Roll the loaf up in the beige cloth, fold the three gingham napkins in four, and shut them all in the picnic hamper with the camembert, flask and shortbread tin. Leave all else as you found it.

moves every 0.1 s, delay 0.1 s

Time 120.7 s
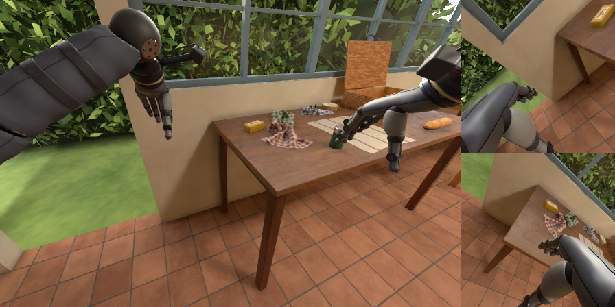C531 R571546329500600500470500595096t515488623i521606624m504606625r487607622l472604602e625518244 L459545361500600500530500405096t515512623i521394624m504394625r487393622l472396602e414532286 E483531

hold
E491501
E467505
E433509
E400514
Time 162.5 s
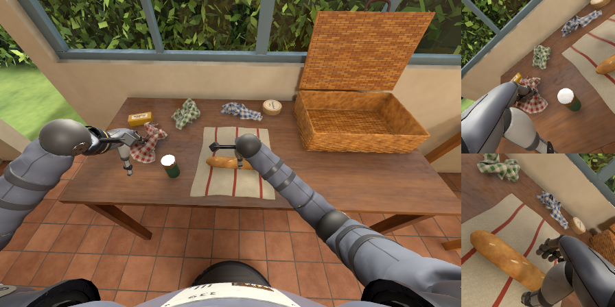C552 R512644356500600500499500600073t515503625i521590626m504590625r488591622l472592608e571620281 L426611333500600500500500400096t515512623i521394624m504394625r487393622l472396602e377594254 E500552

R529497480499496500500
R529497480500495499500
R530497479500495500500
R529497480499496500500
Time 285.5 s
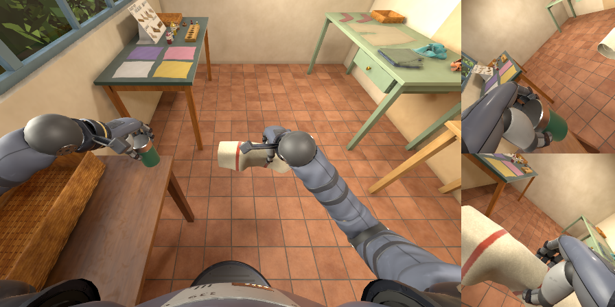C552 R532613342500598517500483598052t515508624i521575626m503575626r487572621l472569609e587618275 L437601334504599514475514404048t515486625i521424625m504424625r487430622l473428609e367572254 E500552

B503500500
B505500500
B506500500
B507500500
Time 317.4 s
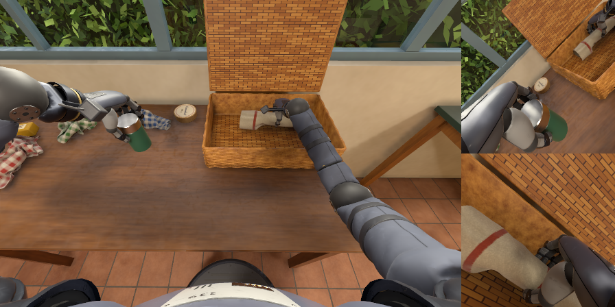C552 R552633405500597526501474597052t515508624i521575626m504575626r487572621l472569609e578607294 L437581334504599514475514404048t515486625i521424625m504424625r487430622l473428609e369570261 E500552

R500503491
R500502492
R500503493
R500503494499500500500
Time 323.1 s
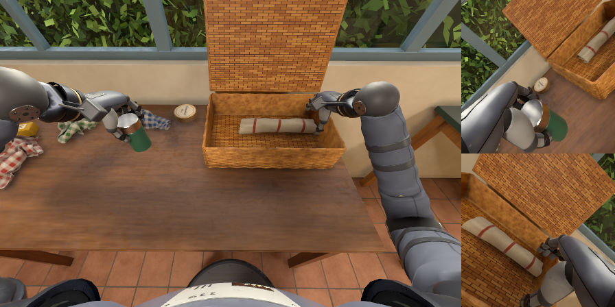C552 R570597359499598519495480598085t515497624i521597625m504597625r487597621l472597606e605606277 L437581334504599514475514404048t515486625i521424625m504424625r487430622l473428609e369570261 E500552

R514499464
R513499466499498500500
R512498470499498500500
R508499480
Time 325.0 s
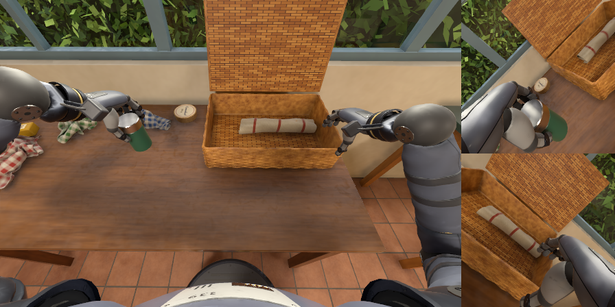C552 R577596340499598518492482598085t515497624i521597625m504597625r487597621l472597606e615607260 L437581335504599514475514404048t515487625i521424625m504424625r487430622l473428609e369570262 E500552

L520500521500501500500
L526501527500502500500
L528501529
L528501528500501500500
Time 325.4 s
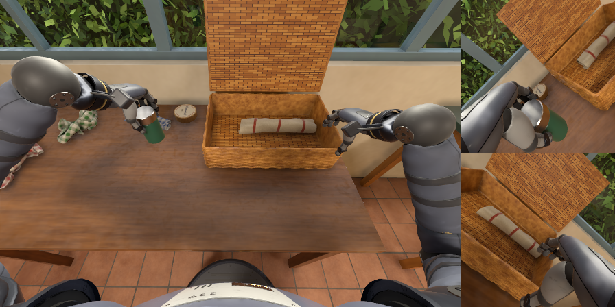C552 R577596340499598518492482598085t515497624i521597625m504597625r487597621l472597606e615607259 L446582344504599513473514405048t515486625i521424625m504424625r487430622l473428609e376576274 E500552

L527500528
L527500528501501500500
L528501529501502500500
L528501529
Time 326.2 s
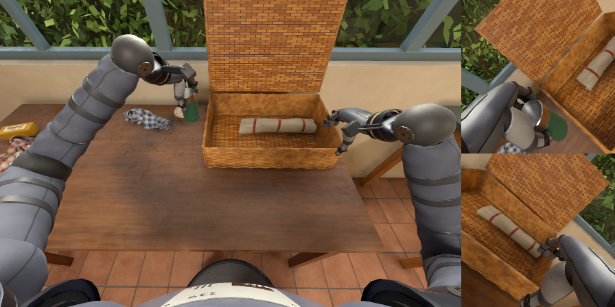C552 R577596340499598518492482598085t515497624i521597625m504597625r487597621l472597606e615607259 L470583370504599513469514406048t515486625i521424625m504424625r487430622l473428609e401580300 E500552

L524503530500501500500
L523504531
L523504532501501500500
L523504532
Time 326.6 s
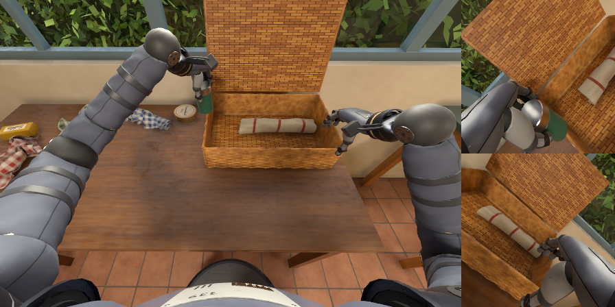C552 R577596340499598518492482598085t515497624i521597625m504597625r487597621l472597606e615607259 L480585383504599512468513406048t515486625i521424625m504424625r487430622l473428609e414578308 E500552

L523504532501501499500
L522504532
L522504532
L522504531501501500500
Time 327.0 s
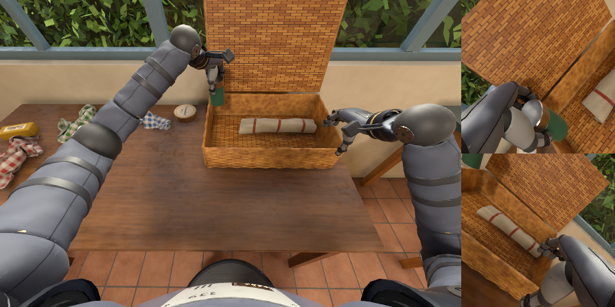C552 R577596340499598518492482598085t515497624i521597625m504597625r487597621l472597606e615607259 L489588395504599512467513407048t515486625i521424625m504424625r487430622l473428609e427574313 E500552

L521506529t502481497i499510499m501507498
L515510521
L509514513
L503518507
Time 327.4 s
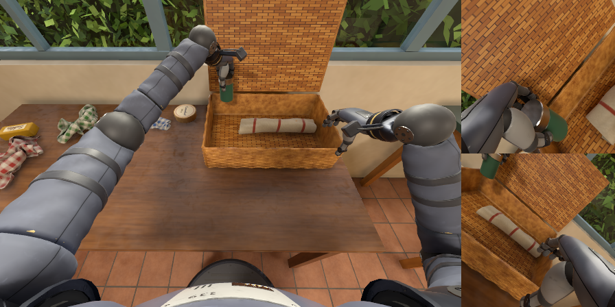C552 R577596340499598518492482598085t515497624i521597625m504597625r487597621l472597606e615607259 L497591407504599512465513407048t516486625i521424626m504424625r487430622l473428609e441569316 E500552

L500521503
L499522500
L500521500
L500522500
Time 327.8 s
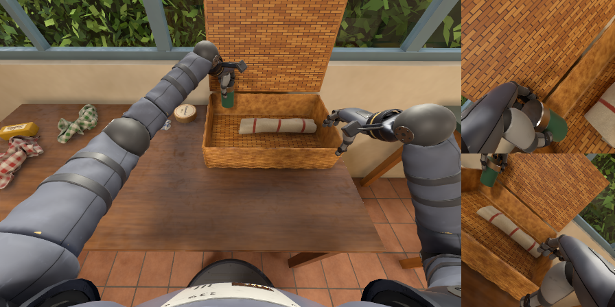C552 R577596340499598518492482598085t515497624i521597625m504597625r487597621l472597606e615606259 L498602409504599513466513407048t516486625i521424626m504424625r487430622l473428609e444572316 E500552

L501521500e499508497
L500520500e499507498
L500517500e500507497
L500512500e501505498
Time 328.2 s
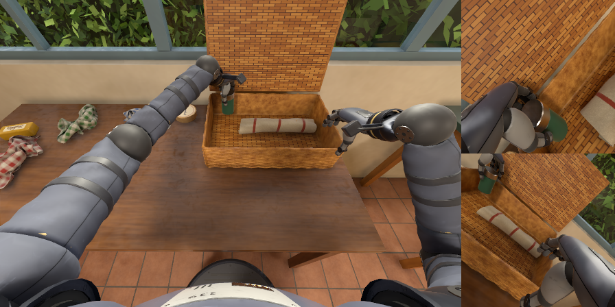C552 R577596340499598518492482598085t515497624i521597625m504597625r487597621l472597606e615606260 L499611410505599513466514407048t516486625i521424626m504424625r487430622l473428609e444576315 E500552

L500505500
L499500500t500481497
hold
hold
hold
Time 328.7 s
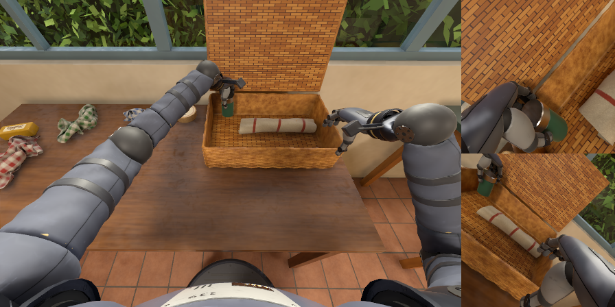C552 R577596340499598518492482598085t515497624i521597625m504597625r487597621l472597606e615606260 L498613410505599513466514407048t516486625i521424626m504424625r487430622l473428609e444578314 E500552

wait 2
L500498499
hold
L500498499
hold
Lt499481497
L500499499
L500502499
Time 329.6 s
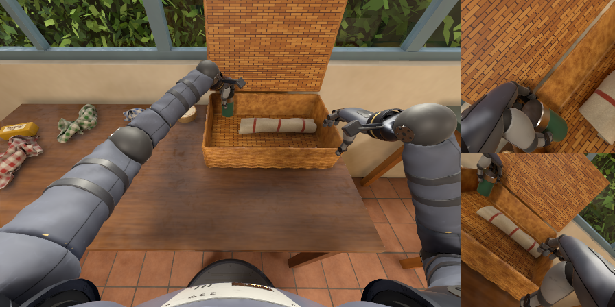C552 R577596340499598518492482598085t515497624i521597625m504597625r487597621l472597606e615606260 L498613410505599513466514407048t516486625i521424626m504424625r487430622l473428609e444578314 E500552

L500505500
L500509500
L500512499
L500514499
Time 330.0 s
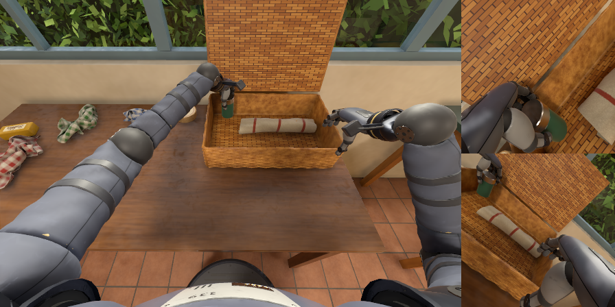C552 R577596340499598518492482598085t515497624i521597625m504597625r487597621l472597606e615606260 L498615410505599513466514407048t515486625i521424626m504423625r487430622l473428609e444579314 E500552

L500514500
L499513500
L499511499
L500509499
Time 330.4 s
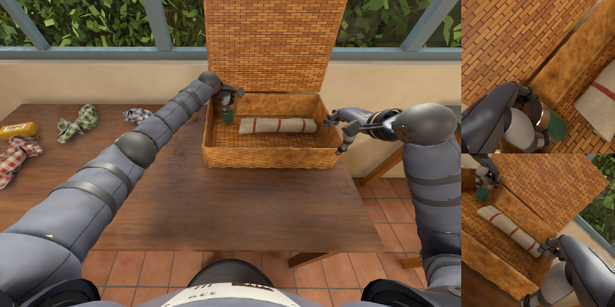C552 R577596340499598518492482598085t515497624i521597625m504597625r487597621l472597606e615606260 L498622410505599513466514407048t515486625i521424626m504423625r487430622l473428609e445581313 E500552

L500506499
L500504500
L500503500
L500502499t502482497m500508498
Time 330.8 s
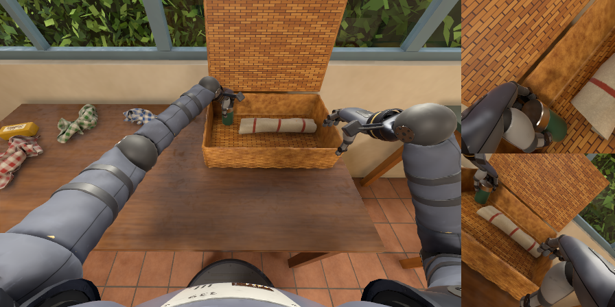C552 R577596340499598518492482598085t515497624i521597625m504597625r487597621l472597606e615606260 L498625410505599513466514407048t515486625i521424626m504423625r487430622l473428609e446582312 E500552

L500501499
hold
hold
L500499500
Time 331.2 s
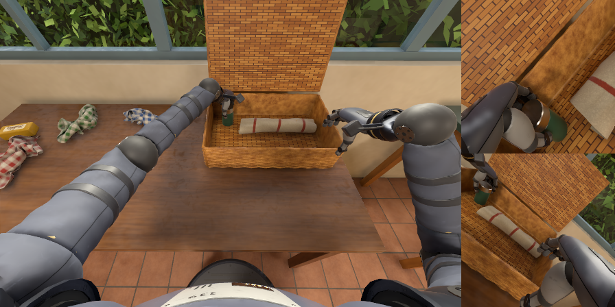C552 R577596340499598518492482598085t515497624i521597625m504597625r487597621l472597606e615606260 L498627410505599513466514407048t516486625i521424626m504424625r487430622l473428609e446583312 E500552

hold
hold
L500500499
Lt500482497
L500501499
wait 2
L501501500t500491499i500505499m500504499
Lt500501500i500501500m500501500
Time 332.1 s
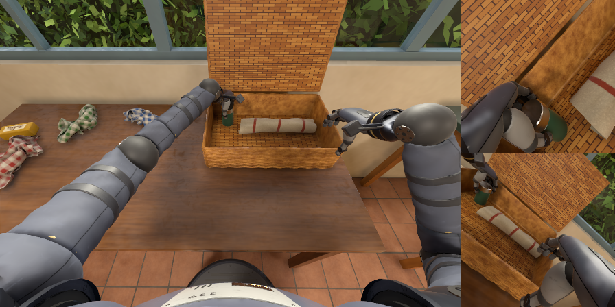C552 R577596340499598518492482598085t515497624i521597625m504597625r487597621l472597606e615606260 L498627410505599513466514407048t516486624i521424626m504424625r487430622l473428609e446583312 E500552

Lt500501500i500498500m500498500r500498500l500498500
Lt500502500i500497500m500497500r500497500l500497500
Lt500503500i500496500m500496500r500495500l500495500
Lt500507500i500492500m500492500r500488500l500488500
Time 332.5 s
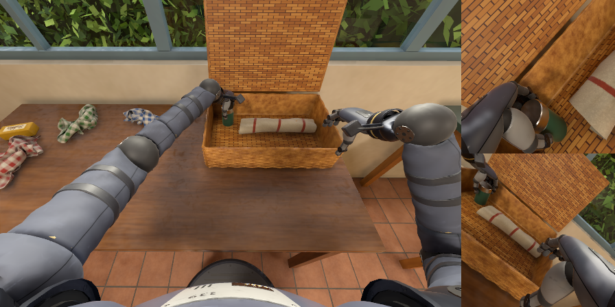C552 R577596340499598518492482598085t515497624i521597625m504597625r487597621l472597606e615606260 L499627410505599513466514407053t515489624i521421626m503421625r487428622l473426609e446583312 E500552

Lt500509500i500489500m500489500r500485500l500485499
Lt500506500r500486500
L499499500t500502500
hold
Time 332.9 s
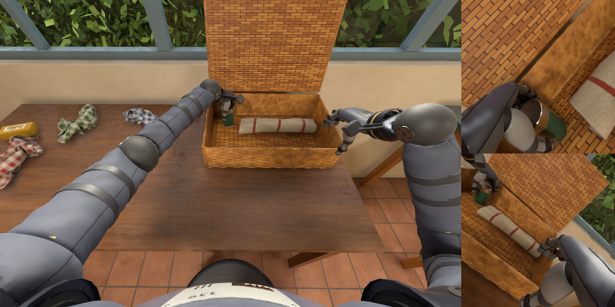C552 R577596340499598518492482598085t515497624i521597625m504597625r487597621l472597606e615606260 L499627410505599513466514407072t515497625i521410626m503410625r487411622l472411609e446583312 E500552

L499500500
hold
hold
L500499500
hold
hold
L500499500
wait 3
L500498500
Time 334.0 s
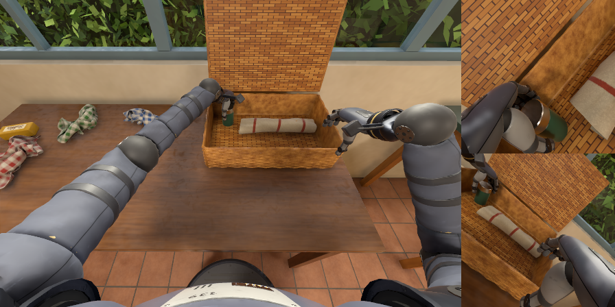C552 R577596340499598518492482598085t515497624i521597625m504597625r487597621l472597606e615606260 L498627410505599513466514407072t515497624i521410626m503410625r487410622l472410608e446583312 E500552

L500497499
L500492499
L500489499
L500485500
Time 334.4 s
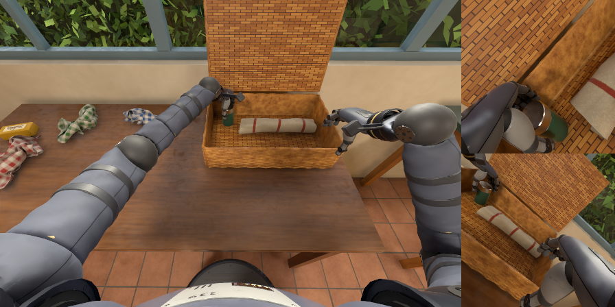C552 R577596340499598518492482598085t515497624i521597625m504597625r487597621l472597606e615606260 L499625410505599513466514407072t515497624i521410626m503410625r487410622l472410608e446583313 E500552

L500484499
L500483499
L499483499
L498483498
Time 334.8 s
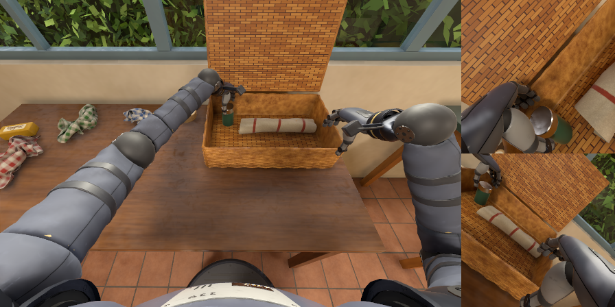C552 R577596340499598518492482598085t515497624i521597625m504597625r487597621l472597606e615606260 L499618409505599513466514407072t515497624i521410626m503410625r487410622l472410608e444581313 E500552

L499482498
L498479497500499500500
L497477496e491491502
L494477495500498500500
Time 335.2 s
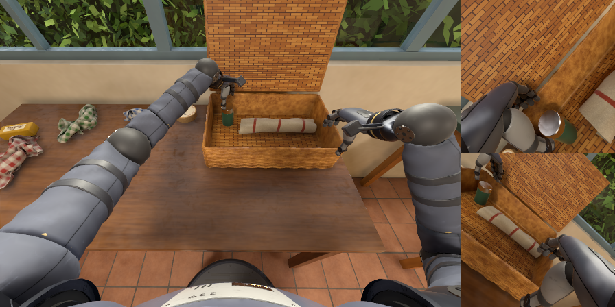C552 R577596340499598518492482598085t515497624i521597625m504597625r487597621l472597606e615606260 L498610408504599513467514407072t515497624i521410626m503410625r487410622l472410608e442578314 E500552

L490478495500497500500
L480484496500496500500
L471491498500496500500
L465496498499495500500
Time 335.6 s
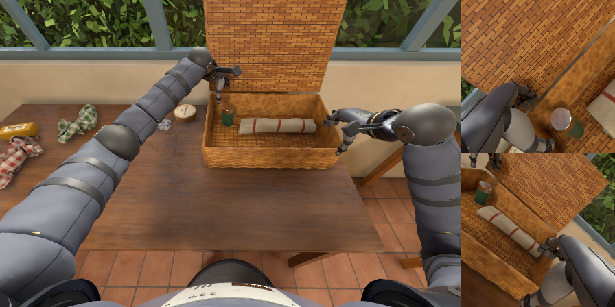C552 R577596340499598518492482598085t515497624i521597625m504597625r487597621l472597606e615606260 L493602407504599514470514406072t515497625i521410626m503410625r487410622l472410608e437576314 E500552

L463497498499495500500
L463497499500495500500
L463497499500495500500
L463498499500495500500
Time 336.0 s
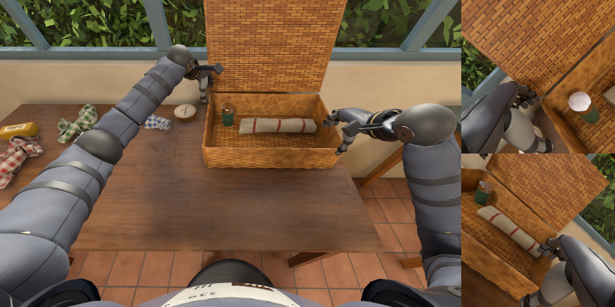C552 R577596340499598518492482598085t515497624i521597625m504597625r487597621l472597606e615606260 L476600406503599514478514403072t515497625i521410626m503410625r487410622l472410608e426578312 E500552

L464499500500495500500e478499493
L465504502500494500500e481499494
L467510504499493500500
L470518506499493500500
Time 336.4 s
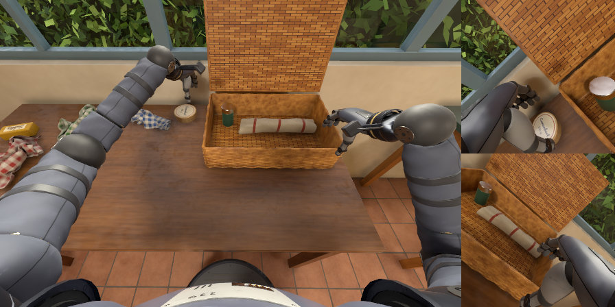C552 R577596340499598518492482598085t515497624i521597625m504597625r487597621l472597606e615606260 L461601406502599514487514402072t515497625i521410626m503410625r487410622l472410608e417578309 E500552

L472522508499493500500
L474523508499493500500
L478520508500494500500
L485514505500496501500
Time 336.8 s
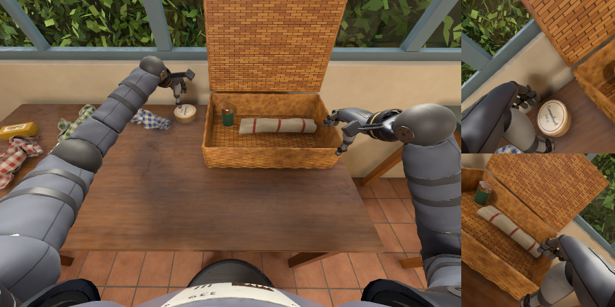C552 R577596340499598518492482598085t515497624i521597625m504597625r487597621l472597606e615607260 L449610409501599512497512401072t515497625i521410626m503410625r487410622l472410608e415580307 E500552

R500500500 L492507503
hold
L500500500500500500500
hold
hold
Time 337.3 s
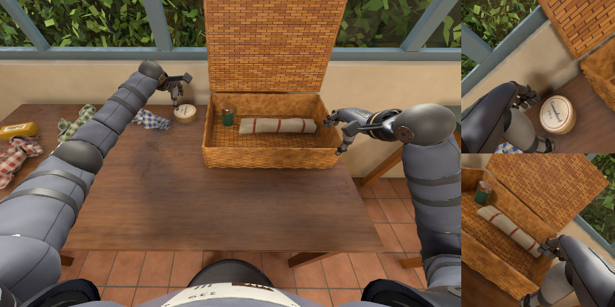C552 R577596340499598518492482598085t515497624i521597625m504597625r487597621l472597606e615607260 L445613411500599512499512401072t515497625i521410626m503410625r487410622l472410608e415581307 E500552

Lt500501500i500498499
Lt500510499i500487496m501493498r500497499l500499500
Lt500525494i500477492m501484496r500487497l500492497
L501500500t498531488i500469486m500468488r500473491l499482491
Lt500527484i500474485m500469485r500471489l498474483
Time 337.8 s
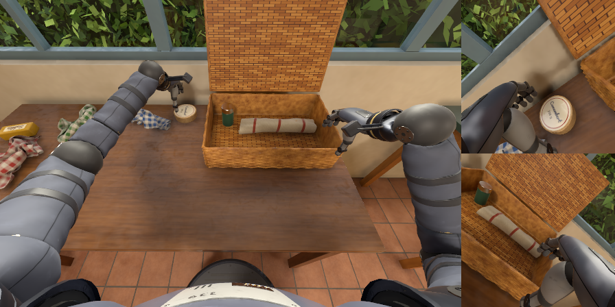C552 R577596340499598518492482598085t515497624i521597625m504597625r487597621l472597606e615607260 L445613411500599512499512401096t515514622i521392620m504398623r487401620l472405607e415581307 E500552

Lt499515488r500475487l498477482
Lt501506493m500491493
Lt501502497i500498499r500492494l499492491
L499500499m500498499l499495495
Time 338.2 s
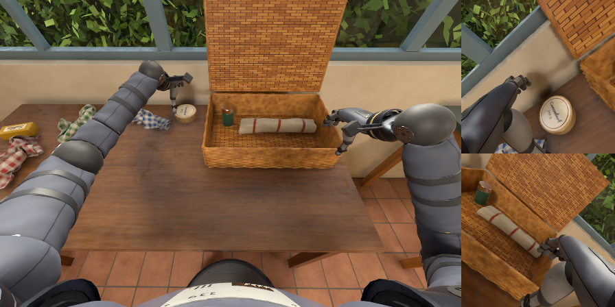C552 R577596340499598518492482598085t515497624i521597625m504597625r487597621l472597606e615607260 L446613411500599512499512401096t515535607i521371607m504371608r487371606l470379588e415581307 E500552

L499499500t500501499
R500499500e500502504 Le499501501
Re501504507 L500499500e499503501
Re501505509 Le498506501
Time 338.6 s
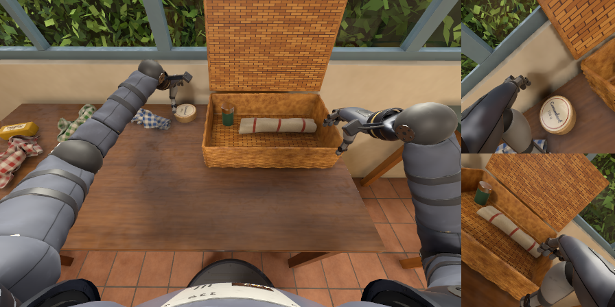C552 R577595340499598518492482598085t515497624i521597625m504597625r487597621l472597606e615606260 L446612411500599512499512401096t515536606i521370607m504369608r487369604l469375583e415580307 E500552

R500499500e502506511 Le499507502
Re502507513 Le499509503
Re502508514 Le500510503
Re501508515 L500499500e500510503
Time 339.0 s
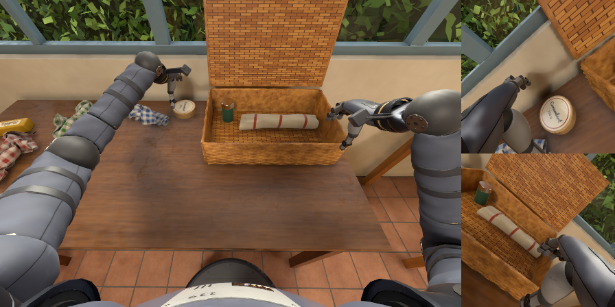C552 R577588340499598518492482598085t515497624i521597625m504597625r487597621l472597606e616602264 L445606411500599512499512401096t515536606i521370607m504369608r487369604l469375583e414577308 E500552

Re501508516 Le500510503
Re501508516 Le500511503
Re501508516 Le500511503
Re501507514 Le501510503
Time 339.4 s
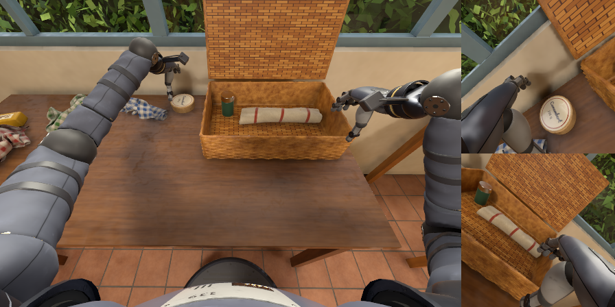C552 R577581340499598518492482598085t515497624i521597625m504597625r487597621l472597606e616599271 L445598411500599512499512401096t515536606i521370607m504369608r487369604l469375583e414574309 E500552

Re500506512 L500500500e501509503
R500500500e500505510 Le501507502
Re500504508 L500501499e501506502
Re500503506 Le500505501
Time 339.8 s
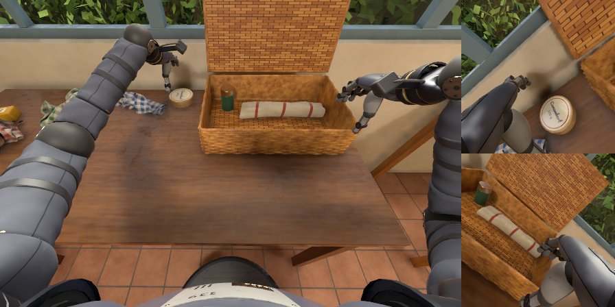C552 R577573340499598518492482598085t515497624i521597625m504597625r487597621l472597606e616593276 L445590411500599512499512401096t515536606i521370607m504369608r487369604l469375583e415570310 E500552

hold
L500500500
hold
hold
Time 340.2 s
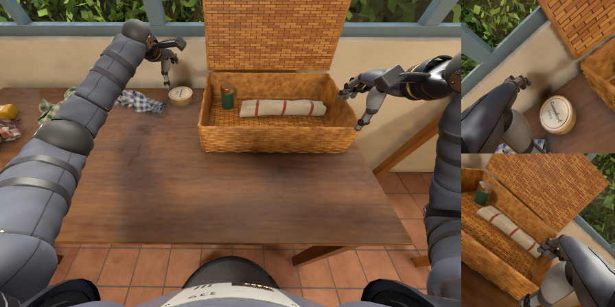C552 R577571340499598518492482598085t515497624i521597625m504597625r487597621l472597606e616592278 L446588411500599512499512401096t515536606i521370607m504369608r487369604l469375583e415569311 E500552

L500502501t500496505i500506506m500506506r500506505l502504505
L500503503t500488510i500512510m500512511r500512510l503510510
L499507507499500500500t500495505i500502501m500501500r500506505l502505505
L499511512t500501499i500505503m500503502l500501501
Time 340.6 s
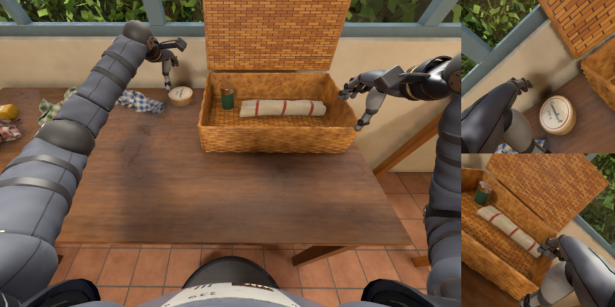C552 R577571340499598518492482598085t515497624i521597625m504597625r487597621l472597606e616592278 L445589411500599512499512401096t515529613i521378614m504377616r487377611l471382591e415569311 E500552

L500514515499500500500t500500499i500504503m500505503r500503502l500502502
R501501499 L500515517499500500500t500498501i500505504m500505504l500501502
R500501500 L499514517499500500500m500504503l501503503
R500500500 L499514516t500498502
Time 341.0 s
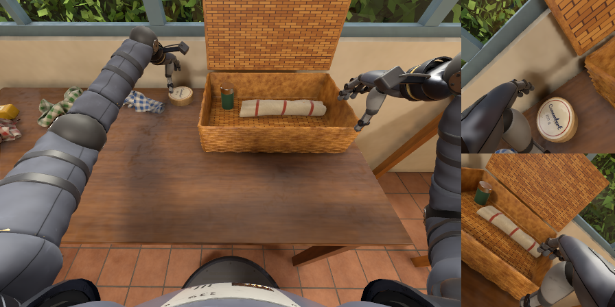C552 R577571340499598518492482598085t515497624i521597625m504597625r487597621l472597606e617592278 L445595418500600510499510400096t515528613i521382617m504380617r487380614l471383592e422568313 E500552

L499515513499499500500t500498502
L500516510t500499501i500502501m500501501
L500516506500500500500t500494503i500505502m500503501
L500516503t500498501i501500500m500500499
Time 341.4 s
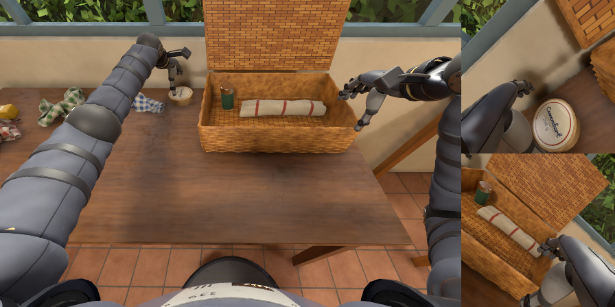C552 R577571340499598518492482598085t515497624i521597625m504597625r487597621l472597606e616592278 L445602423500600508500508400096t515526615i521383617m504382619r487381614l472384594e431564316 E500552

L499516501i500498499m500499499
L500514501
L500509500
L501505500
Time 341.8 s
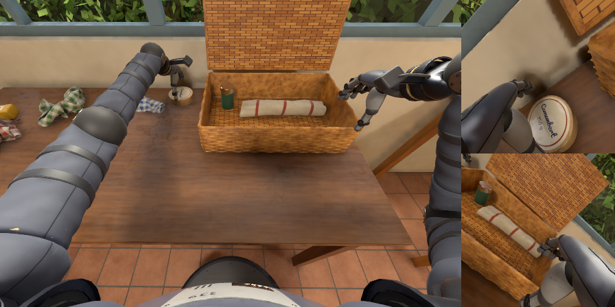C552 R577571340499598518492482598085t515497624i521597625m504597625r487597621l472597606e617592278 L445608424500600508499508400096t515524617i521382617m504382618r487381614l472384594e433566316 E500552

hold
hold
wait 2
L499501500
L499502500
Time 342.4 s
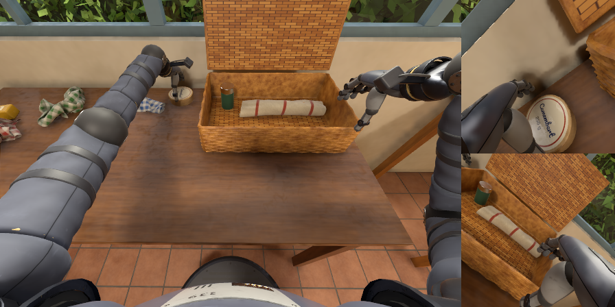C552 R577571340499598518492482598085t515497624i521597625m504597625r487597621l472597606e617592278 L445609424500600509500509400096t515524616i521382617m504382618r487381614l472384594e433566316 E500552

L500505499
L500509499
L500511500
L500511500
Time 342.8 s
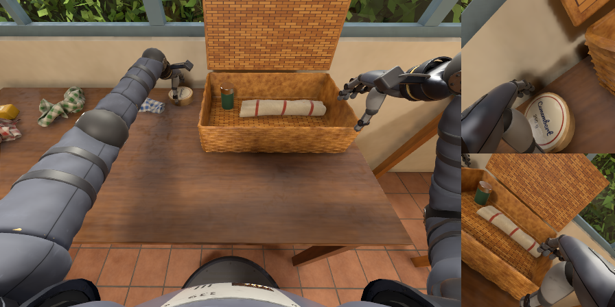C552 R577571340499598518492482598085t515497624i521597625m504597625r487597621l472597606e617592278 L445612424500600508500508400096t515524616i521382617m504382618r487381614l472384594e433567316 E500552

L500511500
L499510500
L500507500
hold
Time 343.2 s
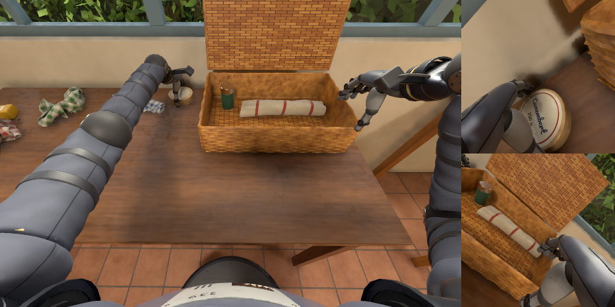C552 R577571340499598518492482598085t515497624i521597625m504597625r487597621l472597606e617592278 L445616424500600508499508400096t515524616i521382617m504382618r487381614l472384594e435568316 E500552

L500501500
hold
hold
Lt500499501i500504503m500504503r500504503l500503503
Lt500489506i500512507m500512507r500512507l500510508
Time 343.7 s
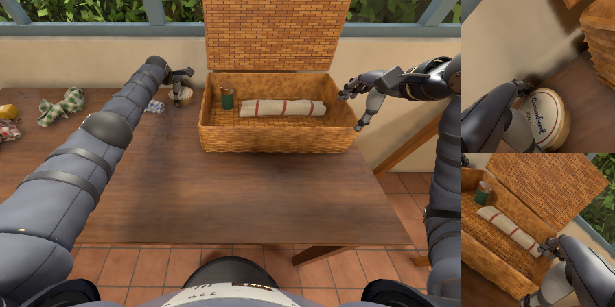C552 R577571340499598518492482598085t515497624i521597625m504597625r487597621l472597606e616592278 L445617424500600508500508400096t515524616i521382617m504382618r487381614l472384594e435568316 E500552

Lt500488507i500513507m500512507r500512507l500511508
Li500513505m500512504r500512504l500509506
Lt500503498i500501500m500512501r500511502l500509505
L501501500t501489504i500505502m500500499r500503500l500502502
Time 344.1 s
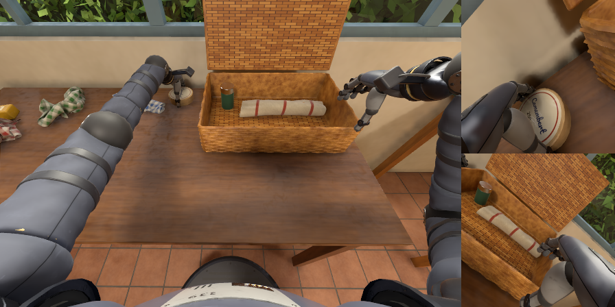C552 R577571340499598518492482598085t515497624i521597625m504597625r487597621l472597606e617592278 L445617424500600509499509400096t515518621i521390622m504393625r487394621l472396602e435568316 E500552

L501501499t500479506i500507503m500499500r500499500
Lt500472506i500510503m500500501
R500500500 Lt501476505i499514504m500506501
Lt501481504i499517505m500509501r500501500
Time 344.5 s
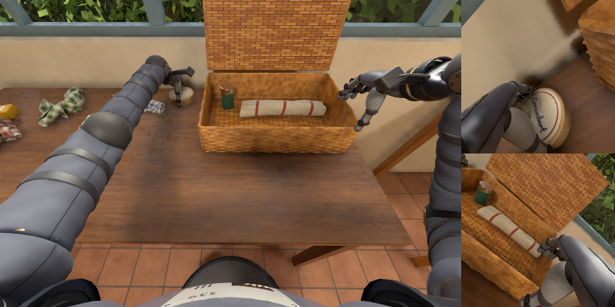C552 R577571340499598518492482598085t515497624i521597625m504597625r487597621l472597606e616592278 L445616424500600509499509400096t514514622i521388622m504392624r487397621l472399604e435569316 E500552

Lt501483503
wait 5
L499501500
Lt499483504m501508502
hold
hold
hold
hold
